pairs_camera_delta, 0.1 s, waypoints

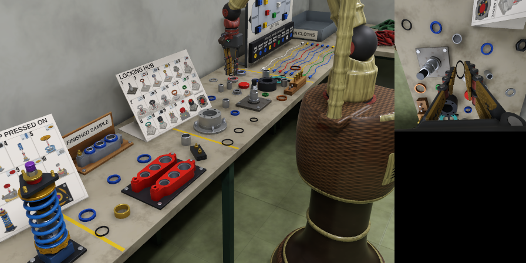R 167 -292 1851, 5 88 48, -81 -24 53, 21. Base. Camera 799, -5 -88 -48

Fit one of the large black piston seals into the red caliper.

position x=-73 y=+64 z=-111 rotation rx=-0.2 ry=-0.4 rz=+0.2 grip=-3 | base forward=+0 left=+0 turn_left=+0.0
